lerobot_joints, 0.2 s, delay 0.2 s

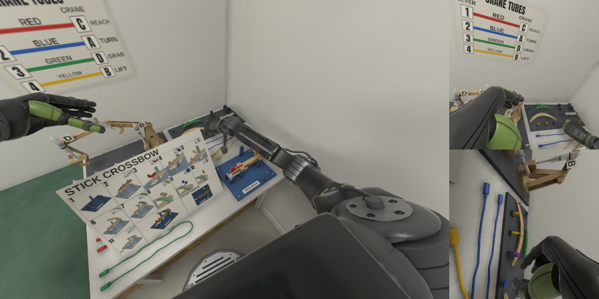R joints 41 30 -40 79 29 -45 -36, 665 -231 86, 56 -39 -73, 58 81 2, 10, tips 15 29 124, 16 65 126, 7 44 75, -10 40 66, -21 39 60. L joints 55 41 -19 124 60 -87 86, 488 131 408, 19 -76 -62, -97 -25 1, 96, tips 15 12 123, 21 -106 124, 4 -106 125, -13 -107 122, -28 -104 102. Torso joints 458. Base. Head -24 49. Camera 95 -32 624, 60 -27 -75, -41 -91 0
{"right_j1.pos": 40.8, "right_j2.pos": 30.1, "right_j3.pos": -39.7, "right_j4.pos": 79.4, "right_j5.pos": 29.0, "right_j6.pos": -44.7, "right_j7.pos": -36.0, "right_grip.pos": 10, "right_thumb_x.pos": 15.4, "right_thumb_y.pos": 29.2, "right_thumb_z.pos": 124.2, "right_index_x.pos": 15.5, "right_index_y.pos": 64.5, "right_index_z.pos": 125.6, "right_middle_x.pos": 6.6, "right_middle_y.pos": 43.8, "right_middle_z.pos": 74.6, "right_ring_x.pos": -9.7, "right_ring_y.pos": 40.3, "right_ring_z.pos": 66.0, "right_little_x.pos": -21.4, "right_little_y.pos": 38.7, "right_little_z.pos": 59.6, "left_j1.pos": 55.1, "left_j2.pos": 40.7, "left_j3.pos": -19.5, "left_j4.pos": 123.7, "left_j5.pos": 60.4, "left_j6.pos": -86.8, "left_j7.pos": 85.8, "left_grip.pos": 100, "left_thumb_x.pos": 15.0, "left_thumb_y.pos": 12.0, "left_thumb_z.pos": 123.1, "left_index_x.pos": 21.1, "left_index_y.pos": -105.7, "left_index_z.pos": 124.2, "left_middle_x.pos": 4.0, "left_middle_y.pos": -106.2, "left_middle_z.pos": 125.3, "left_ring_x.pos": -12.5, "left_ring_y.pos": -106.9, "left_ring_z.pos": 121.6, "left_little_x.pos": -28.1, "left_little_y.pos": -104.4, "left_little_z.pos": 102.2, "t1.pos": 457.7, "forward.pos": 0.0, "left.pos": 0.0, "turn_left.pos": 0.0, "pan.pos": -24.1, "tilt.pos": 48.7}

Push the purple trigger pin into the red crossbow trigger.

{"right_j1.pos": 49.7, "right_j2.pos": 23.8, "right_j3.pos": -46.2, "right_j4.pos": 63.8, "right_j5.pos": 41.2, "right_j6.pos": -36.2, "right_j7.pos": -52.4, "right_grip.pos": 10, "right_thumb_x.pos": 15.4, "right_thumb_y.pos": 29.3, "right_thumb_z.pos": 124.2, "right_index_x.pos": 15.6, "right_index_y.pos": 64.8, "right_index_z.pos": 124.9, "right_middle_x.pos": 6.6, "right_middle_y.pos": 43.3, "right_middle_z.pos": 74.1, "right_ring_x.pos": -9.8, "right_ring_y.pos": 40.3, "right_ring_z.pos": 65.9, "right_little_x.pos": -20.8, "right_little_y.pos": 38.8, "right_little_z.pos": 59.1, "left_j1.pos": 55.1, "left_j2.pos": 40.8, "left_j3.pos": -19.4, "left_j4.pos": 123.9, "left_j5.pos": 60.4, "left_j6.pos": -86.9, "left_j7.pos": 85.9, "left_grip.pos": 100, "left_thumb_x.pos": 15.0, "left_thumb_y.pos": 12.0, "left_thumb_z.pos": 123.1, "left_index_x.pos": 21.1, "left_index_y.pos": -105.7, "left_index_z.pos": 124.2, "left_middle_x.pos": 3.9, "left_middle_y.pos": -106.2, "left_middle_z.pos": 125.3, "left_ring_x.pos": -12.6, "left_ring_y.pos": -106.9, "left_ring_z.pos": 121.6, "left_little_x.pos": -28.1, "left_little_y.pos": -104.4, "left_little_z.pos": 102.2, "t1.pos": 457.7, "forward.pos": 0.0, "left.pos": -0.2, "turn_left.pos": 0.0, "pan.pos": -24.1, "tilt.pos": 48.7}
